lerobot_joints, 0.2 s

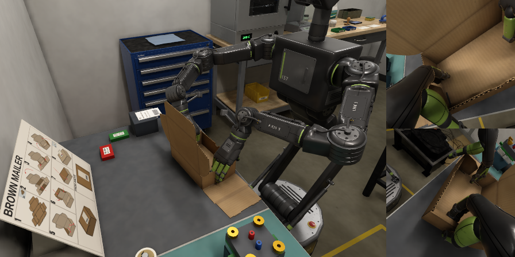R joints 80 28 -91 69 109 -66 -59, 530 -99 33, 0 -14 -99, -7 99 -14, 9, tips 15 30 125, 23 54 124, 6 54 122, -10 43 51, -22 42 51. L joints 74 34 -87 105 50 -81 82, 487 93 28, -17 -7 -98, -97 -13 18, 96, tips 15 15 122, 21 -105 124, 4 -110 124, -12 -107 120, -28 -107 100. Torso joints 422. Base. Camera 912 670 687, -38 -74 -56, -88 47 -3
{"right_j1.pos": 80.4, "right_j2.pos": 28.2, "right_j3.pos": -90.7, "right_j4.pos": 69.5, "right_j5.pos": 109.2, "right_j6.pos": -66.4, "right_j7.pos": -59.3, "right_grip.pos": 10, "right_thumb_x.pos": 15.1, "right_thumb_y.pos": 29.7, "right_thumb_z.pos": 125.1, "right_index_x.pos": 22.8, "right_index_y.pos": 53.8, "right_index_z.pos": 123.9, "right_middle_x.pos": 5.9, "right_middle_y.pos": 54.0, "right_middle_z.pos": 122.1, "right_ring_x.pos": -9.6, "right_ring_y.pos": 42.7, "right_ring_z.pos": 51.4, "right_little_x.pos": -22.5, "right_little_y.pos": 42.1, "right_little_z.pos": 50.7, "left_j1.pos": 73.8, "left_j2.pos": 33.5, "left_j3.pos": -87.0, "left_j4.pos": 104.6, "left_j5.pos": 49.6, "left_j6.pos": -80.9, "left_j7.pos": 82.3, "left_grip.pos": 100, "left_thumb_x.pos": 15.0, "left_thumb_y.pos": 15.0, "left_thumb_z.pos": 121.7, "left_index_x.pos": 20.6, "left_index_y.pos": -105.3, "left_index_z.pos": 124.3, "left_middle_x.pos": 3.8, "left_middle_y.pos": -110.5, "left_middle_z.pos": 123.7, "left_ring_x.pos": -12.4, "left_ring_y.pos": -107.3, "left_ring_z.pos": 120.4, "left_little_x.pos": -28.0, "left_little_y.pos": -106.8, "left_little_z.pos": 100.3, "t1.pos": 422.4, "forward.pos": 0.0, "left.pos": 0.0, "turn_left.pos": 0.0}

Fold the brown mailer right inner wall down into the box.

{"right_j1.pos": 80.7, "right_j2.pos": 28.4, "right_j3.pos": -89.9, "right_j4.pos": 69.0, "right_j5.pos": 110.1, "right_j6.pos": -67.4, "right_j7.pos": -59.0, "right_grip.pos": 11, "right_thumb_x.pos": 15.6, "right_thumb_y.pos": 28.8, "right_thumb_z.pos": 124.9, "right_index_x.pos": 22.8, "right_index_y.pos": 55.0, "right_index_z.pos": 123.7, "right_middle_x.pos": 5.9, "right_middle_y.pos": 54.7, "right_middle_z.pos": 121.9, "right_ring_x.pos": -9.7, "right_ring_y.pos": 42.5, "right_ring_z.pos": 50.8, "right_little_x.pos": -22.0, "right_little_y.pos": 42.1, "right_little_z.pos": 50.8, "left_j1.pos": 72.6, "left_j2.pos": 33.7, "left_j3.pos": -86.9, "left_j4.pos": 101.7, "left_j5.pos": 52.5, "left_j6.pos": -79.1, "left_j7.pos": 80.2, "left_grip.pos": 100, "left_thumb_x.pos": 15.0, "left_thumb_y.pos": 15.1, "left_thumb_z.pos": 121.7, "left_index_x.pos": 20.9, "left_index_y.pos": -109.7, "left_index_z.pos": 122.3, "left_middle_x.pos": -3.0, "left_middle_y.pos": -119.2, "left_middle_z.pos": 122.5, "left_ring_x.pos": -7.4, "left_ring_y.pos": -112.8, "left_ring_z.pos": 118.4, "left_little_x.pos": -28.0, "left_little_y.pos": -106.9, "left_little_z.pos": 100.3, "t1.pos": 422.1, "forward.pos": -0.1, "left.pos": -0.1, "turn_left.pos": 0.0}
